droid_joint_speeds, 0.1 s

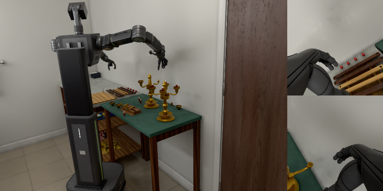R joints 66 122 -93 109 107 -27 0, 295 -575 347, 5 17 -98, 94 -34 -1, 69, tips 12 -2 105, 20 80 105, 5 80 105, -8 34 55, -18 33 50. L joints 89 15 -114 69 77 -30 33, 636 -13 289, 2 -5 -100, -82 57 -5, 55, tips 12 -6 104, 20 -73 105, 5 -73 105, -8 -33 55, -18 -33 50. Torso joints 930. Base. Camera -1590 -852 695, 93 22 -29, 21 -98 -6

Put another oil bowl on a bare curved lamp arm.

[-0.52, 0.04, 0.10, 0.17, -1.41, 0.33, 2.06, 0.14, 0.000, 0.000, 0.000, 0.000, 0.000, 0.000, 0.000, 0.000, 0.000, 0.000, 0.000, 0.000, 0.000, 0.000, 0.000, 0.00, 0.00, 0.00, -0.01, 0.00, 0.00, 0.00, 0.31, 0.000, 0.000, 0.000, 0.000, 0.000, 0.000, 0.000, 0.000, 0.000, 0.000, 0.000, 0.000, 0.000, 0.000, 0.000, 0.001, 0.000, 0.000, 0.00]
